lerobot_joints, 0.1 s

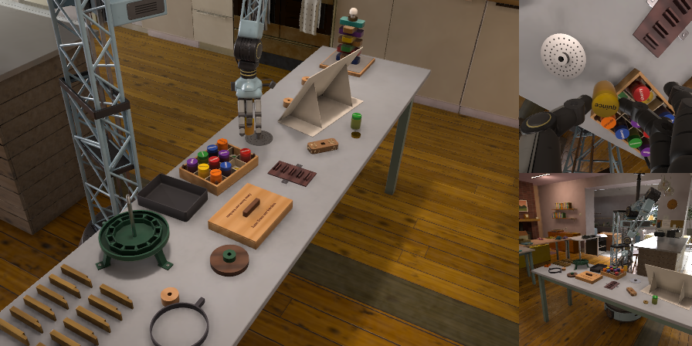R joints 22 70 -26 123 115 25 -25, 357 -347 157, -2 -4 -100, -55 -83 5, 35, tips 0 -31 176, 30 94 176, 0 28 178, -30 99 175. Torso joints 861. Base. Camera -703 -1763 1194, 50 63 -59, 79 -61 1
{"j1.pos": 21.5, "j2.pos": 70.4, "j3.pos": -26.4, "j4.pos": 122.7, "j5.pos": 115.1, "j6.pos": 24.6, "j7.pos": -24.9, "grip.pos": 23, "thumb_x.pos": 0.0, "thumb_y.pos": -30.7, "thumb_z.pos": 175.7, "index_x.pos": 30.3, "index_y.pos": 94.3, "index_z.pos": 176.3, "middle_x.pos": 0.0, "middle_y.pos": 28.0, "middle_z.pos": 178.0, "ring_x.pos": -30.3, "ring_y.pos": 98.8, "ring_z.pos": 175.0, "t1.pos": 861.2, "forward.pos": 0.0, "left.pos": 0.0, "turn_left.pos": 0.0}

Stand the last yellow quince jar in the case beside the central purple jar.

{"j1.pos": 24.5, "j2.pos": 73.6, "j3.pos": -31.6, "j4.pos": 123.4, "j5.pos": 116.1, "j6.pos": 30.4, "j7.pos": -32.4, "grip.pos": 14, "thumb_x.pos": 0.0, "thumb_y.pos": -23.0, "thumb_z.pos": 173.8, "index_x.pos": 30.3, "index_y.pos": 94.0, "index_z.pos": 176.3, "middle_x.pos": 0.0, "middle_y.pos": 17.1, "middle_z.pos": 175.3, "ring_x.pos": -30.3, "ring_y.pos": 98.5, "ring_z.pos": 175.2, "t1.pos": 861.3, "forward.pos": -0.1, "left.pos": 0.0, "turn_left.pos": 0.0}
